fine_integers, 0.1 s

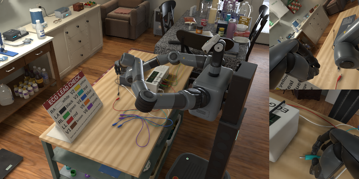R 539 -41 14, 14 -29 -95, -99 -13 -10, 0, tips 15 35 107, 25 54 109, 6 45 63, -13 42 57. L 619 141 289, 16 -10 -98, -84 51 -19, 0, tips 16 -41 122, 24 -52 125, 6 -51 125, -13 -52 121. Base. Camera -229 1270 1129, 45 -69 -57, -84 -55 0
53916,-4076,1416,22241,-19802,4560,0,1500,3465,10731,2451,5359,10930,560,4499,6345,-1349,4213,5679,61916,14056,28889,-14878,26563,-2525,0,1568,-4130,12228,2389,-5170,12468,560,-5111,12463,-1298,-5165,12104,0,0,0

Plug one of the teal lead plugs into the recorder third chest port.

53874,-4103,6640,23450,-19054,4852,0,1850,4413,10328,2351,4459,10327,560,4487,6378,-1337,4212,5673,61827,14045,28930,-14873,26556,-2528,0,1574,-4240,12139,2393,-5008,12441,560,-5057,12372,-1262,-5172,12102,9,0,5
